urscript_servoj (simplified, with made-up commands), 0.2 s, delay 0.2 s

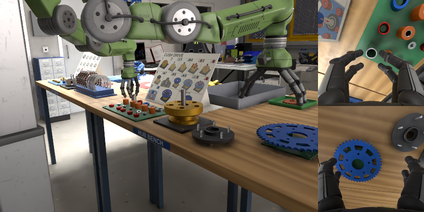R joints 27 -1 76 28 134 129 17, 506 -412 1002, 0 -1 -100, 0 100 -1, 126, tips 18 -85 140, 18 85 140, -18 85 140, -18 -85 140. L joints 19 37 18 35 35 -109 35, 615 377 902, -1 0 -100, -95 -31 1, 36, tips 18 26 147, 18 -26 147, -18 -26 147, -18 26 147. Torso joints 813. Base. Camera -272 -695 1183, 70 67 -25, 69 -72 -3
right: servoj([0.4669, -0.0236, 1.3321, 0.4868, 2.3312, 2.2441, 0.2984])
right: rq_move(0)
right: set_thumb([0.018, -0.085, 0.140])
right: set_index([0.018, 0.085, 0.140])
right: set_middle([-0.018, 0.085, 0.140])
right: set_ring([-0.018, -0.085, 0.140])
left: servoj([0.3266, 0.6385, 0.3061, 0.6163, 0.6149, -1.9018, 0.6039])
left: rq_move(182)
left: set_thumb([0.018, 0.026, 0.147])
left: set_index([0.018, -0.026, 0.147])
left: set_middle([-0.018, -0.026, 0.147])
left: set_ring([-0.018, 0.026, 0.147])
set_torso([0.813])
set_base([0.000, 0.000, 0.0000])

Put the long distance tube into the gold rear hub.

left: servoj([0.3260, 0.6409, 0.2919, 0.6128, 0.6018, -1.8773, 0.5915])
left: rq_move(189)
left: set_thumb([0.018, 0.022, 0.147])
left: set_index([0.018, -0.023, 0.147])
left: set_middle([-0.018, -0.023, 0.147])
left: set_ring([-0.018, 0.023, 0.147])
set_base([0.000, 0.000, -0.0003])
